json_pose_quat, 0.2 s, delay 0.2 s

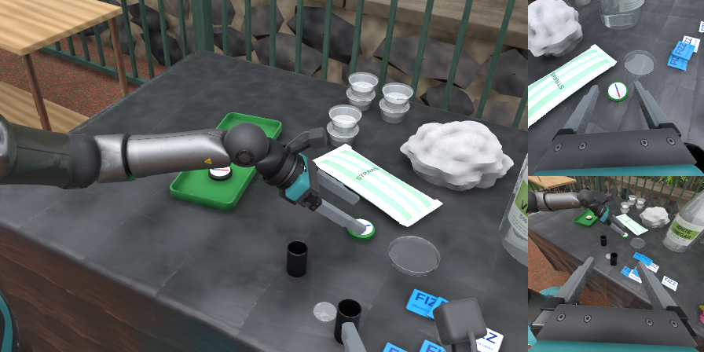R 444 -56 224, 15 85 -50, 98 -19 -3, 80. L 548 307 45, 78 -16 -60, -20 -98 0, 66. Camera 260 -326 647, 16 77 -61, 98 -20 0
{"right": {"position": [0.444, -0.056, 0.224], "rotation": [0.328, -0.673, -0.544, -0.380], "gripper": 0.080}, "left": {"position": [0.548, 0.307, 0.045], "rotation": [0.046, 0.891, -0.088, 0.442], "gripper": 0.066}}

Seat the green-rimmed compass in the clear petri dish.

{"left": {"position": [0.560, 0.304, 0.025], "rotation": [0.046, 0.891, -0.088, 0.443]}}
